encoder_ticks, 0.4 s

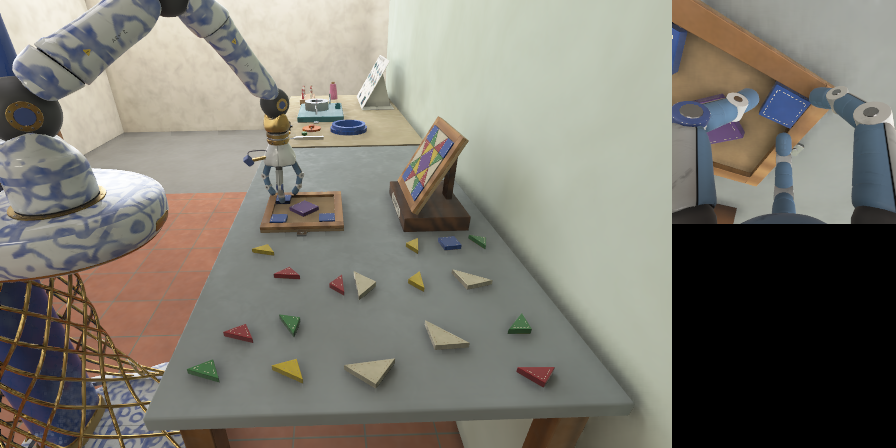R joints -41 50 -1 94 1 36 -52, 443 326 35, 0 0 -100, -3 100 0, 55, tips 0 -35 146, 31 18 147, -31 17 147. Torso joints 581. Base. Camera 592 -646 470, 0 87 -49, 100 -1 -1
1585,2621,2042,3114,2060,2455,1454,55,0,-35,146,31,18,147,-31,17,147,581,0,0,2048

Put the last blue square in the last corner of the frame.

1622,2586,2047,3131,2053,2472,1420,55,0,-36,146,30,18,147,-31,17,147,581,0,0,2048
